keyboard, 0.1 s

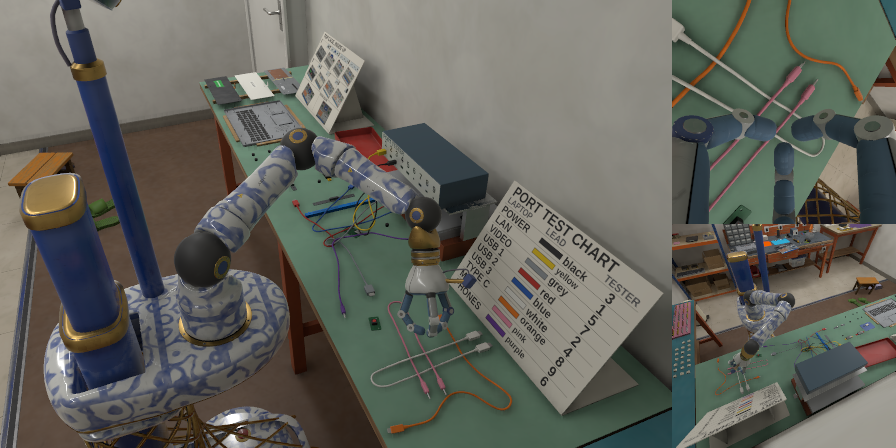R 169 848 801, 3 84 -54, -84 -27 -47, 16, tips 0 -16 132, 14 8 132, -14 8 133. Base. Camera 1722, -2 57 82, 100 3 0

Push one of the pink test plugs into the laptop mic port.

> f2 s1 e1
